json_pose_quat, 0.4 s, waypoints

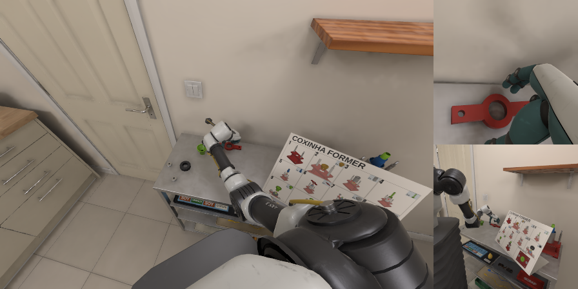R 566 -368 42, 13 4 -99, 33 -94 0, 80, tips 15 -1 125, 24 95 126, 6 95 125, -10 40 66, -22 39 60. Base. Head -27 48. Camera 62 -40 698, 59 -30 -75, -45 -89 0
{"arm": {"position": [0.566, -0.368, 0.042], "rotation": [0.010, -0.984, -0.166, -0.067], "gripper": 0.080, "thumb": [0.015, -0.001, 0.125], "index": [0.024, 0.095, 0.126], "middle": [0.006, 0.095, 0.125], "ring": [-0.010, 0.040, 0.066], "little": [-0.022, 0.039, 0.060]}, "base": [0.000, 0.000, 0.000], "head": [-0.471, 0.838]}

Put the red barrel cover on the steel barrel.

{"arm": {"position": [0.569, -0.379, 0.017], "rotation": [0.010, -0.989, -0.133, -0.067], "gripper": 0.066, "thumb": [0.015, 0.006, 0.125], "index": [0.024, 0.087, 0.126], "middle": [0.006, 0.086, 0.125], "little": [-0.021, 0.039, 0.059]}}
